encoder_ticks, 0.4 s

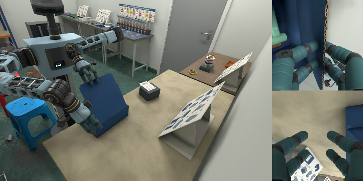R joints 99 33 -95 65 106 -65 -137, 657 -143 961, 31 37 -88, -94 26 -22, 30, tips 19 -23 131, 19 23 131, -19 23 131, -19 -23 131. L joints 116 16 -97 120 56 -92 -75, 480 -18 1052, 85 0 -53, 53 0 85, 0, tips 19 10 130, 19 -5 130, -19 -5 130, -19 10 132. Torso joints 618. Base. Camera 1042 -346 1460, -52 63 -58, 74 67 7
3170,2423,963,2791,3257,1310,488,30,19,-23,131,19,23,131,-19,23,131,-19,-23,131,3372,2225,940,3408,2681,1003,1200,0,19,10,130,19,-5,130,-19,-5,130,-19,10,132,618,0,0,2048

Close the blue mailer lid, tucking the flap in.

3117,2098,958,2384,3292,1269,226,30,19,-23,131,19,22,131,-19,24,131,-19,-23,131,3373,2225,941,3407,2682,1003,1199,0,19,4,127,19,6,124,-19,9,124,-19,-7,124,616,0,0,2048
